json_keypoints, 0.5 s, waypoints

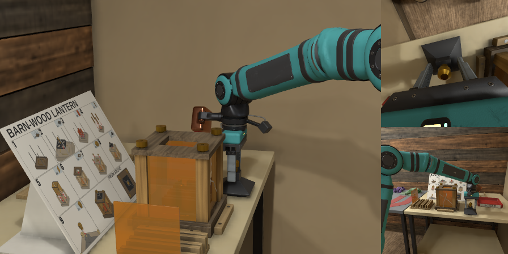R 622 -433 52, 0 0 -100, -17 99 0, 60. Camera 160 847 518, 40 -88 -24, -91 -41 -2
{"arm": {"points": [621.5, -433.5, 171.7, 628.6, -472.7, 51.6, 615.3, -393.6, 51.7]}}

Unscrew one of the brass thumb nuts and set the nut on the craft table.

{"arm": {"points": [620.7, -433.1, 209.4, 627.9, -472.8, 89.5, 615.2, -393.6, 89.3]}}
